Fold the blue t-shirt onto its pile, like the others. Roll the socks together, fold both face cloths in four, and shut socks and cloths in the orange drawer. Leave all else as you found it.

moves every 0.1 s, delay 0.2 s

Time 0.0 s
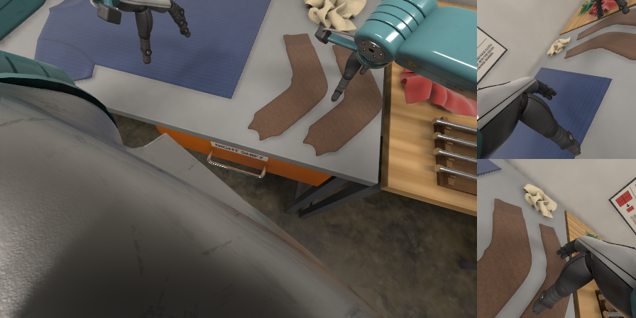C567 R566594340500600500565500576096t515488623i521606624m504606625e586533258 L459582356500600500435500424096t515512623i521394624m504394625e385553299 E541567

hold
E499491
E496467
E492434
E488402
E486378
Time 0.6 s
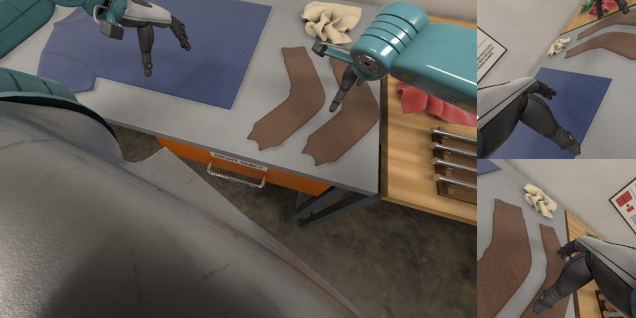C563 R565595339500600500564500577096t515488623i521606624m504606625e586534257 L458583354500600500436500423096t515512623i521394624m504394625e384554296 E540563

E485368
E485373
E487392
E491424
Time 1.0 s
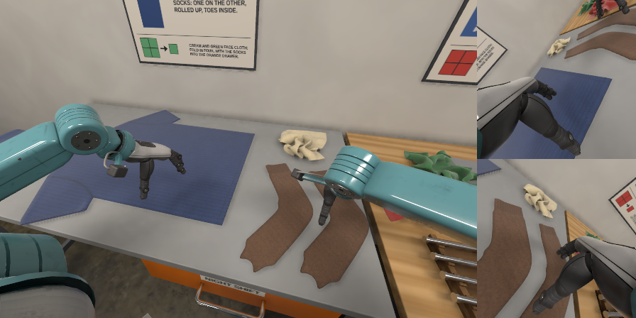C529 R558607336500600500559500581096t515488623i521606624m504606625e584546256 L450594343500600500441500419096t515512623i521394624m504394625e380565280 E536530

hold
hold
hold
hold
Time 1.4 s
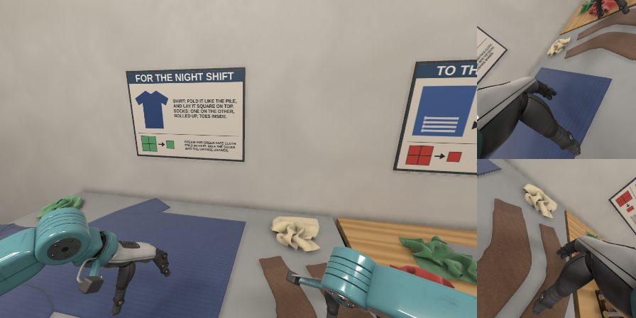C515 R554613337500600500556500583096t515488623i521606624m504606625e583552257 L446601341500600500444500417096t515512623i521394624m504394625e379571276 E534515

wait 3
E507503
E529513
E562528
E593542
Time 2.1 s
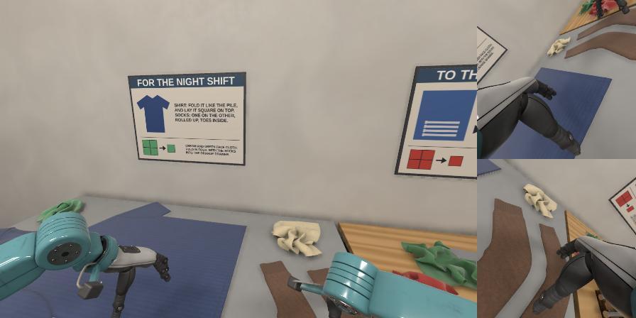C515 R556613336500600500558500582096t515488623i521606624m504606625e584552256 L448601342500600500442500418096t515512623i521394624m504394625e380571278 E535515

E610551
E608550
E587540
E553525
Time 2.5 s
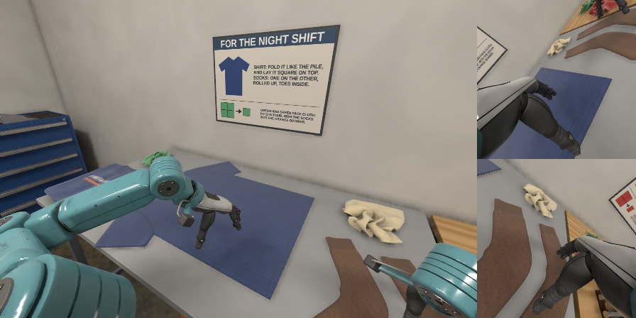C525 R593608307500600500584500554096t515488623i521606624m504606625e589548223 L496596353500600500416500446096t515512623i521394624m504394625e408567320 E558525

hold
hold
hold
hold
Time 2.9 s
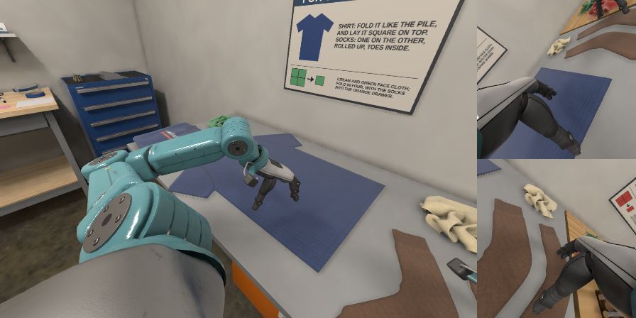C531 R610606283500600500595500532096t515488623i521606624m504606625e586545202 L526594352500600500405500468096t515512623i521394624m504394625e433565340 E571531

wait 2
R500499500 L500499500
R500494500e498492500 L500494500e502504499
R500486500e495482500 L499487500e504504498
R499478500e492474501 L499479500e505498499
R499473500500500499500e491471500 L499474500500500500500e506492500
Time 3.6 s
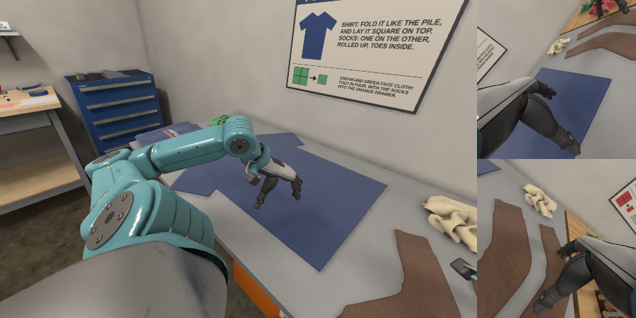C531 R611605283500600500595500532096t515488623i521606624m504606625e585543202 L527593352500600500405500468096t515512623i521394624m504394625e435567340 E572532

R500470500e491470500 L500470500e507488502
R500473500500500500500e492472500 L500473500e505486502
R500478500e493476500 L500479500e503485501
R500482500e493480501 L500482500e502486500
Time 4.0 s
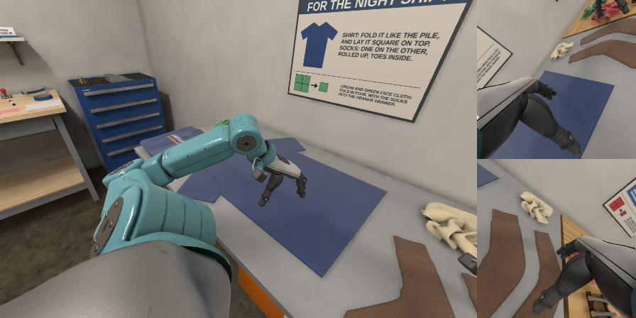C531 R614604284501600500595499532096t515488623i521606624m504606625e586542204 L530592353500600500405500468096t515512623i521394624m504394625e441573342 E572532

R500482500e493480501 L501481500e502486500
R500482500e493479501 L501481500e503486499
R500485500e492481502 L501484500e503488498
R501492500500500501500e494487502 L500491500e503494496
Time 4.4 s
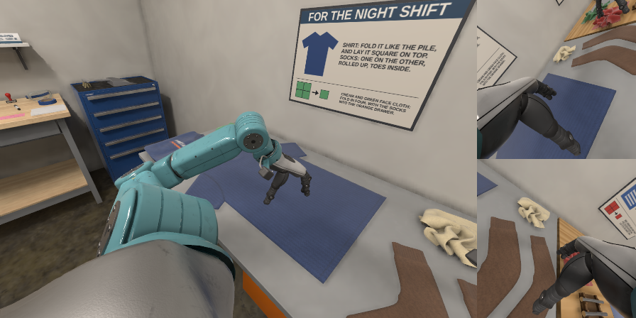C531 R618604286501600500595499532096t515488623i521606624m504606625e586540206 L534592354500600500405500468096t515512623i521394624m504394625e446575343 E572532

Le503500497
hold
hold
hold
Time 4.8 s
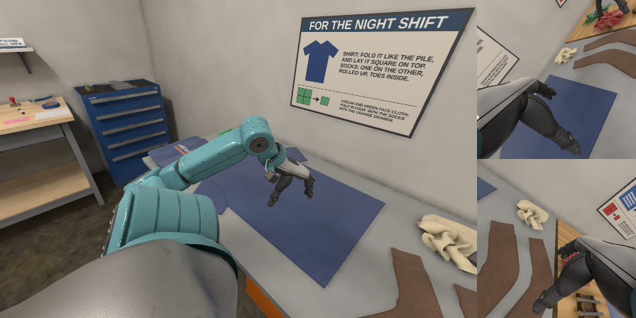C531 R620607286500600500595500532096t515488623i521606624m504606625e586543207 L536595355500600500405500468096t515512623i521394624m504394625e449579343 E572532

hold
B499502501
B498508504
B496517509
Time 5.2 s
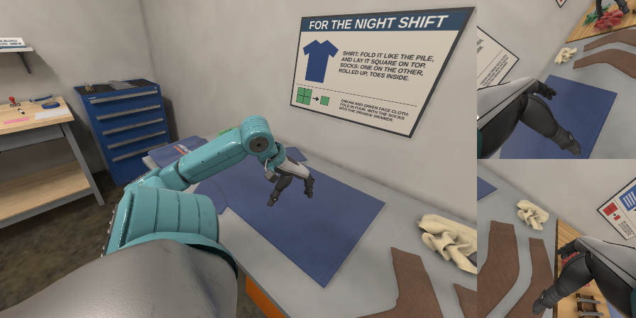C531 R620606286500600500595500532096t515488623i521606624m504606625e586542207 L536594355500600500405500468096t515512623i521394624m504394625e449579343 E572532

B493526513
L499501502 B490534517
B488541521
B486547525
